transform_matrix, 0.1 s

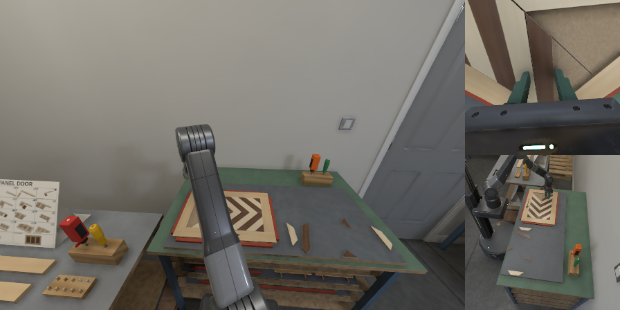R 585 208 849, 0 0 -100, -71 70 0, 39. Base. Camera -77 8 1517, 88 6 -47, 7 -100 0
matrix: -0.703 -0.712 0.002 0.585 -0.712 0.703 -0.001 0.208 -0.001 -0.002 -1.000 0.849; gripper: 0.039
base: 0.000 0.000 0.000

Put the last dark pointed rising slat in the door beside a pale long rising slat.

matrix: -0.684 -0.730 0.001 0.583 -0.730 0.684 -0.002 0.202 0.001 -0.002 -1.000 0.854
